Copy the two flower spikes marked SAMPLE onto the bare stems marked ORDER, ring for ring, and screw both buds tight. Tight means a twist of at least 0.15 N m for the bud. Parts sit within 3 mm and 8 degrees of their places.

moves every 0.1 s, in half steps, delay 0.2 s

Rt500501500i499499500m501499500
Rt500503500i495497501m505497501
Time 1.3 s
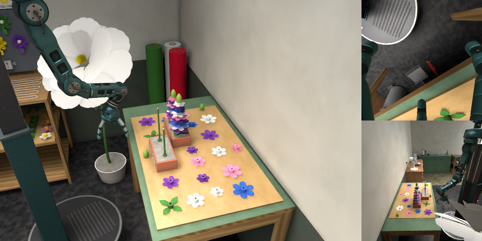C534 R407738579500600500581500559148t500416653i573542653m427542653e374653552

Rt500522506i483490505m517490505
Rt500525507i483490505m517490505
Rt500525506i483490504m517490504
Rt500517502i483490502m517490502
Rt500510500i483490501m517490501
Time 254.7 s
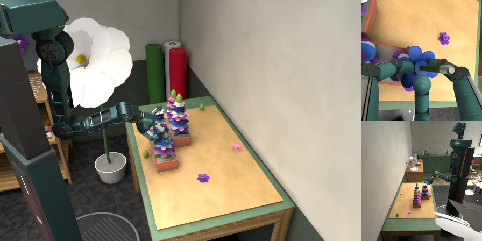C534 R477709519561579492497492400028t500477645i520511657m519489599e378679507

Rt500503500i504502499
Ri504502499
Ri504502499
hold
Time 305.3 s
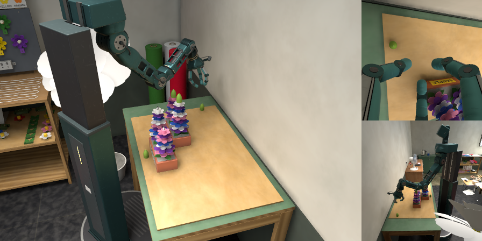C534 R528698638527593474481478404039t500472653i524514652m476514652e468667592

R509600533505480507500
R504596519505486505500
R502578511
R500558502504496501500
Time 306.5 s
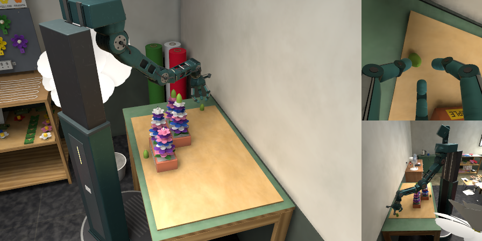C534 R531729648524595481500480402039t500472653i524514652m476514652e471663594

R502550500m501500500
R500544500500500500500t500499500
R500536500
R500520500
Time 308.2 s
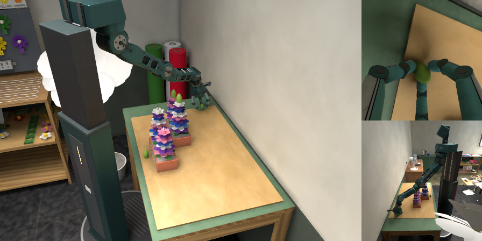C534 R531742648524595481499480402025t500480652i518510652m481511652e475657598

Rm510494495
hold
Rt500509496i490494495m511494495
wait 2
R503478505t500510496i489494495m512493495
R508454510500498500500
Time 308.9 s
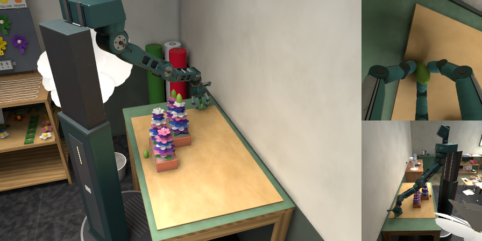C534 R531742648524595481499480402022t500481652i516509651m483510651e475657598

R509426508502496502500t500510495m512493494
R511408498500494502500i488493494m512492493
R510400484500492502500t500511495m513492493
R508400471498488502500i487492493m514491493
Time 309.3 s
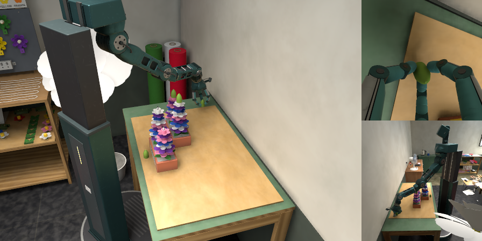C534 R532736649524595481501480402021t500481652i516509651m483510652e474659597

R511410457498480500500m514491493
R515420450498474500500m514491493
R513446456498476502500
R512466470498482502500
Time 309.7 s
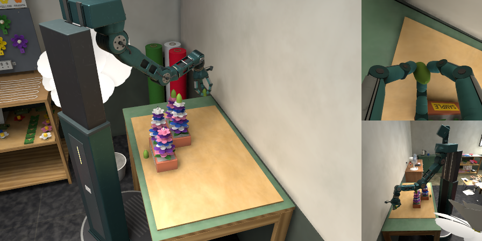C534 R534715645525595483508480402021t500481652i516509651m483510651e474663592

R509486486
hold
R500500500500500500500
hold
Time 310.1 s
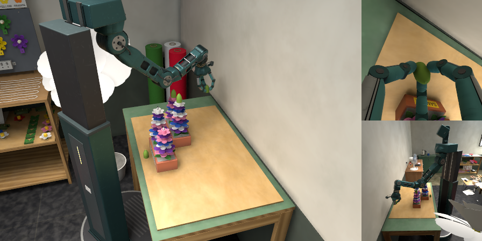C534 R537705637527595486523480405021t500481652i516509651m483510651e476664588

hold
R500498500
R500492500e500494500
R500480500e500482500
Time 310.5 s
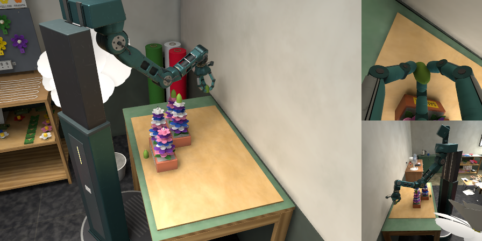C534 R537705637527595486523480405021t500481652i516509651m483510651e476664588

R500466500e500466500
R500454500e500456500
R500446500t500512495m513491493e502452502
R500446500m513491493e502454502
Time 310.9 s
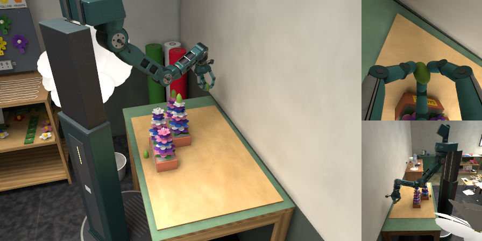C534 R537702637527595486523480405021t500481652i516509651m483510651e476660588

R500454500m514491492e500456500
R500458500m514491492e500456500
R500460500m514491492e500456500
R500458500m513491492e500458500
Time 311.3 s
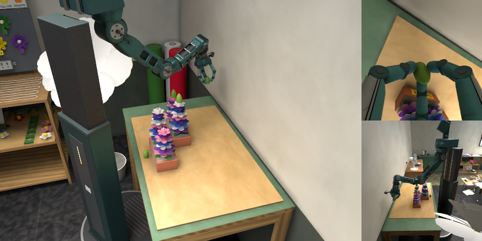C534 R537690637527595486523480405021t500481652i516509651m483510651e476650589

R500460500t500512494m513491492e500460500
R500460500m513491493e500460500
R500460500m513491493e498460500
R500460500m513491493e498460500
